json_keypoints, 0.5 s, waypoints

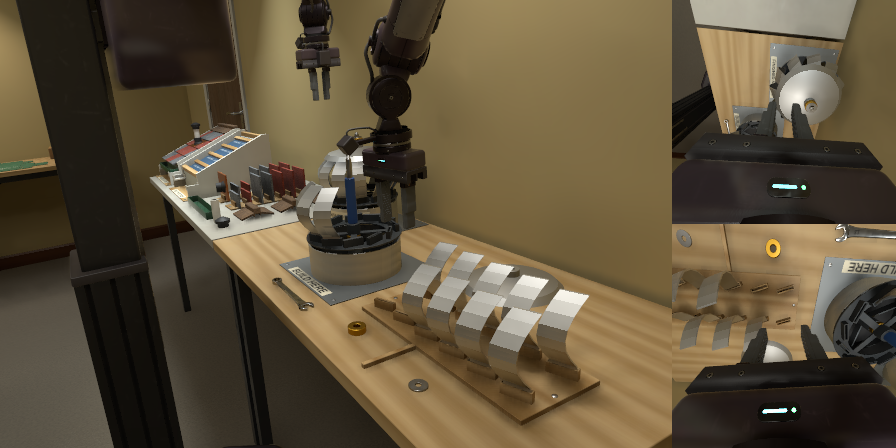R 351 -200 935, 4 2 -100, -14 99 1, 48. L 495 358 1132, 0 0 -100, 100 0 0, 22. Base. Camera -114 -897 1183, 42 86 -29, 88 -46 -8
{"right": {"points": [346.1, -202.2, 1055.3, 355.7, -233.9, 935.1, 346.2, -166.8, 935.7]}, "left": {"points": [495.9, 358.2, 1251.9, 516.1, 357.6, 1131.8, 474.6, 357.7, 1132.0]}, "base": [0.0, 0.0, 0.000]}

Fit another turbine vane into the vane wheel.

{"right": {"points": [367.8, -264.8, 1031.8, 374.2, -296.5, 911.3, 374.2, -228.7, 912.6]}, "left": {"points": [496.1, 357.2, 1252.2, 516.3, 356.7, 1132.1, 474.7, 356.9, 1132.3]}, "base": [0.1, 0.0, 0.000]}
